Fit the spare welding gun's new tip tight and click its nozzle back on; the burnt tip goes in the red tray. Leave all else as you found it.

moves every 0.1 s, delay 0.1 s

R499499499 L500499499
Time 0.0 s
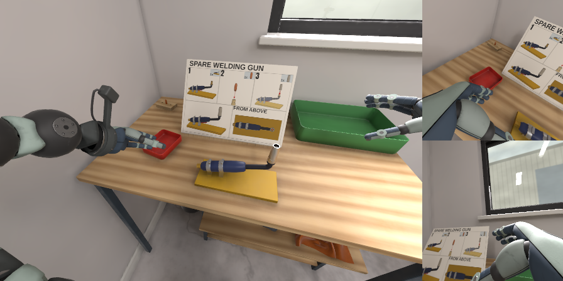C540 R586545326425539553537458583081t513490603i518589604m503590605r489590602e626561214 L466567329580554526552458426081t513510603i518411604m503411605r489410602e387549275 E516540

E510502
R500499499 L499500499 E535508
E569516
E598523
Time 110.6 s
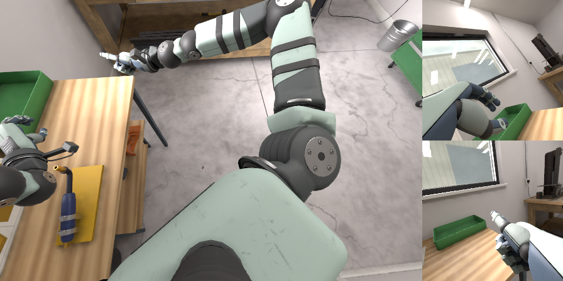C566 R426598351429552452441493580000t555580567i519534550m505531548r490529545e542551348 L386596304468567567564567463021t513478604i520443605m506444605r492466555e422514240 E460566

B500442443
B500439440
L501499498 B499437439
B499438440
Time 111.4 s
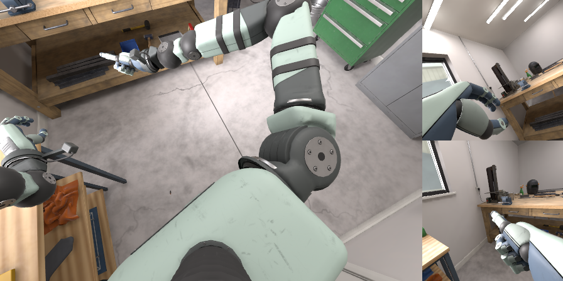C566 R425598350429551452441493580000t555580567i519534550m505531548r490529545e540551345 L385595302468567567564567463021t513478604i520443605m506444605r492466555e420514238 E460566

B501471472
B501482482
B500493492
hold
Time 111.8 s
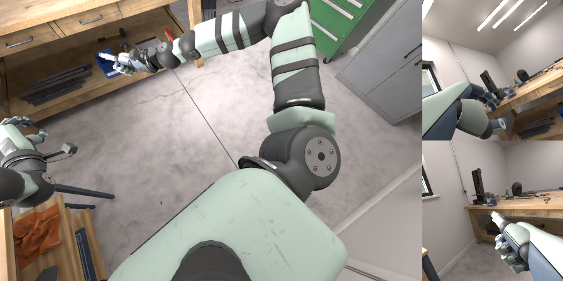C566 R424598350429551452441493580000t555580567i519534550m505531548r490529545e538551345 L385595302468567567564568463021t513478604i520443605m506444605r492466555e419514238 E460566

hold
hold
hold
hold
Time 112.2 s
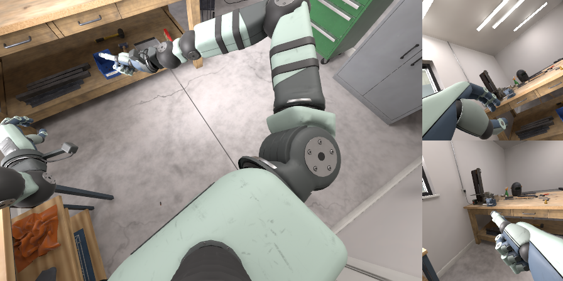C566 R425598351429552452441493580000t555580567i519534550m505531548r490529545e541551347 L386596303468567567564567463021t513478604i520443605m506444605r492466555e421514240 E460566

hold
hold
hold
R500499498
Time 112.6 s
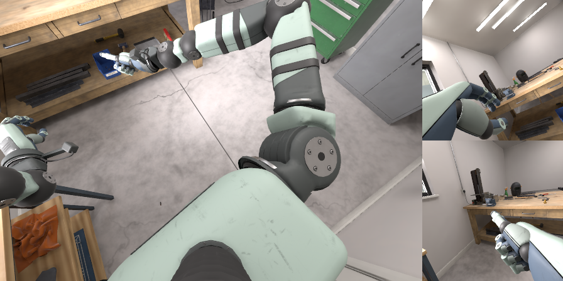C566 R425598351429551452441493580000t555580567i519534550m505531548r490529545e540551346 L386596303468567567564567463021t513478604i520443605m506444605r492466555e421514239 E460566

R500501499 L501501499
R501504499e498505500 L501504499e500506502
R501508499e498509500 L500508499e501510502
R500511499e499513500 L500511499e501513501
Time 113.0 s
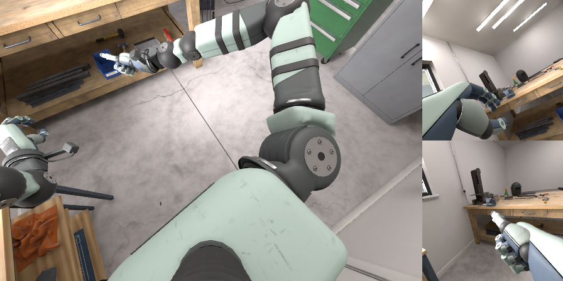C566 R425599351429551452441493580000t555580567i519534550m505531548r490529545e540551347 L386596303468567567564567463021t513478604i520443605m506444605r492466555e420514239 E460566

R500513499e498516500 L501513499e500516501
R500517498e499519500 L501517499e500519501
R501520499e498521500 L501521499e500522502
R501523499e498523500 L500523499e499524503
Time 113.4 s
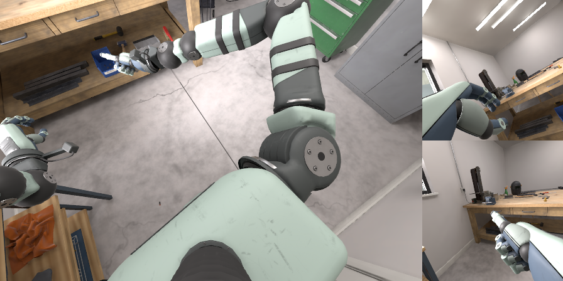C566 R425598351429551452441493580000t555580567i519534550m505531548r490529545e540551347 L386596303468567567564567463021t513478604i520443605m506444605r492466555e420514239 E460566

R500525499e497524501 L500525499e498526505
R500524498e497523501 L500524499e498525504
R500520499e498522500 L501521499e500523502
R500519499e499522500 L501520498e500522501
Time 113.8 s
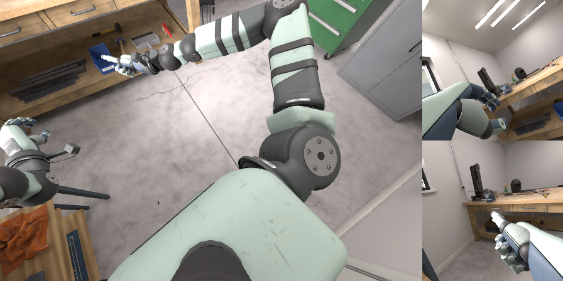C566 R425600350429551452441493580000t555580567i519534550m505531548r490529545e540553347 L385598303468567567564567463021t513478604i520443605m506444605r492466555e420516240 E460566

R501520499e498521500 L501520498e500522502
R501519499e498520500 L501519499e500521501
R500519499e498521500 L501520500e500521501
R500520499e498522500 L500521499e500522502
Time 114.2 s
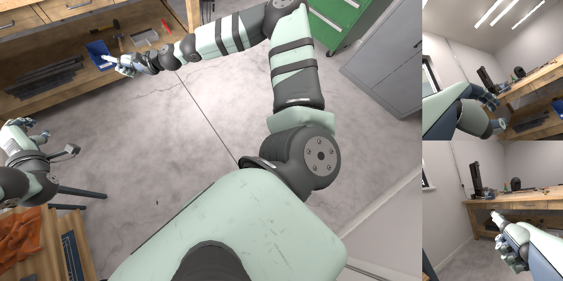C566 R425600351429551452441493580000t555580567i519534550m505531548r490529545e540552347 L386597303468567567564567463021t513478604i520443605m506444605r492466555e420515240 E460566

R501520499e499521500 L500520498e501521502
R500518499e499520500 L500518499e501520501
R500518498e499520500 L501518499e501520501
R500520498e498521500 L501520499e499522502
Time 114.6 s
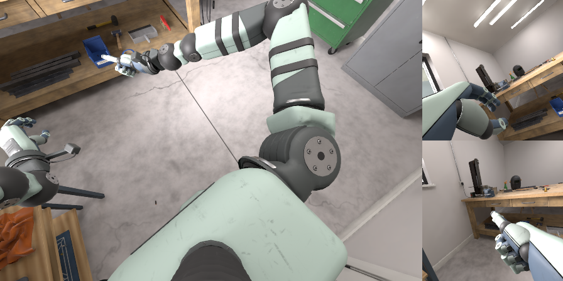C566 R425600351429551452441493580000t555580567i519534550m505531548r490529545e540552347 L386597303468567567564567463021t513478604i520443605m506444605r492466555e420515240 E460566

R501520499e498521500 L501521499e499522502
R501520499e499521500 L500520499e500522501
R500519499e499521500 L500519499e501521501
R500519499e498521500 L501519499e501521501
